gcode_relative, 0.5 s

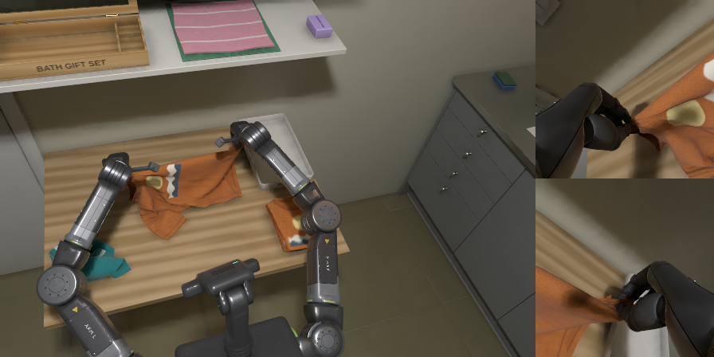R 790 -180 184, 18 0 -98, 98 0 18, 0, tips 16 45 121, 19 60 125, 4 59 125, -12 54 122, -28 55 109. L 752 191 168, 17 0 -99, -99 1 -17, 0, tips 13 -47 121, 19 -58 126, 4 -51 123, -13 -49 122, -28 -51 109. Base. Camera -172 124 1244, 58 -26 -77, -31 -95 9

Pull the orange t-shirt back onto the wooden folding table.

T1 G91 G1 X21.1 Y0.5 Z-41.1
T2 G91 G1 X28.6 Y-0.7 Z-44.1 A-0.3 B1.0 C0.0 S0.0
